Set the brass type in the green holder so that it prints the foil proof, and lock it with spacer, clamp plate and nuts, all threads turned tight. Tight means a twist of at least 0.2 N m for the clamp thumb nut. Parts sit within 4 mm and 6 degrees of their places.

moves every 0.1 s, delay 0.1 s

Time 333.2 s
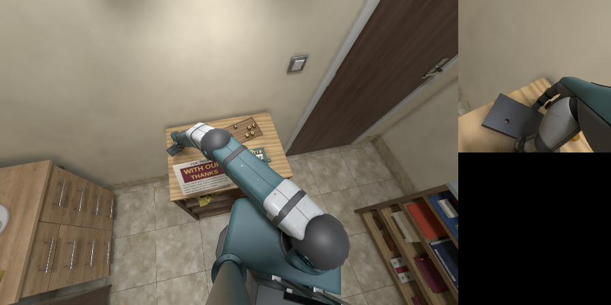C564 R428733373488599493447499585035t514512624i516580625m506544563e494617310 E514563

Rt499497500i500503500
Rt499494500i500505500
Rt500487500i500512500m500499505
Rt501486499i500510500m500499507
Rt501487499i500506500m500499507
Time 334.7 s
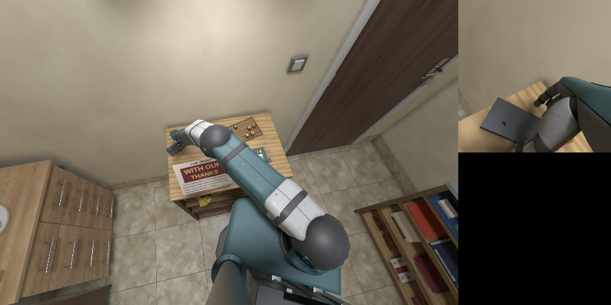C564 R428728373488599493447499585050t515502624i515591626m506544574e494612310 E514563

hold
R500500499
hold
hold
hold
Rt500498501i499502500
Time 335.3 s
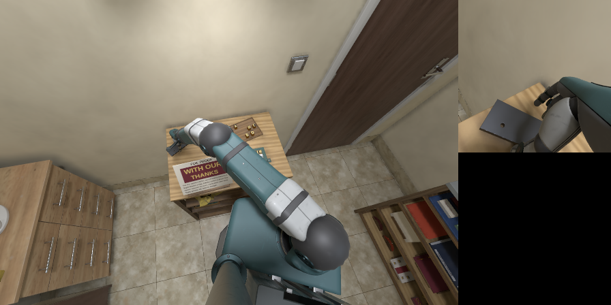C564 R428726373488599493447499585051t515501624i515592626m506544574e494610310 E514563

Rt500494501i500506500
Rt501494501i500508500
Rt501492499i501508499
Rt500492498i500506499
Rt500493498i500505498
Ri500505498
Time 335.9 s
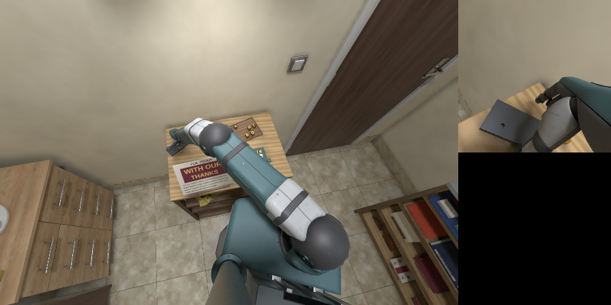C564 R428726373488599493447499585066t515491624i515601625m506544574e494610310 E514563

hold
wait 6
R500501500500499499500t500515501i500490500
R500502500501498499500t500517499i500489500
R500503500501497498500t500516497
R500503500501497498500t500508496i500494495
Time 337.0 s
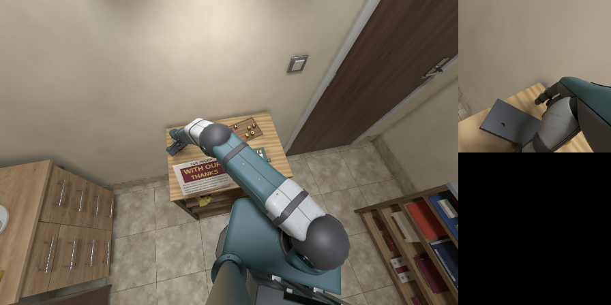C564 R428727373489599494445499584054t516499624i515593626m506544574e494611310 E514563

R500503500501497498500t500505501i500496501m500500499
R499503500501497498500t499500500i500499498m500500501
R499503499501496497500t500501497i500499497m500500501
R500503499501496497500t500503499i500498501m500500499
R500503500501497498500t500499498i499501499m500500499
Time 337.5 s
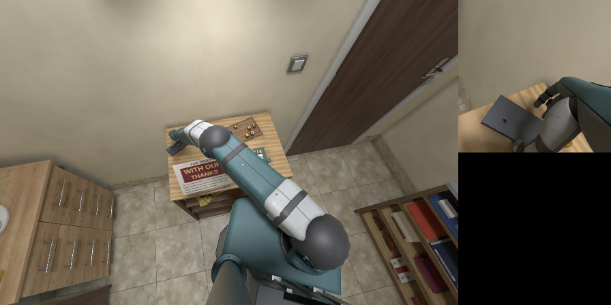C564 R428729373494600495440500580043t515507621i516587623m506544574e494613310 E514563

R500503500501497498500t500500499i500500499
R500503499501496498500t500503498i500496497m500500499
R499503499502496498500t500500498i500499496m500500501
R499503500502496498500t500502499i500499500
R500503500501496498500t500498499i500502498
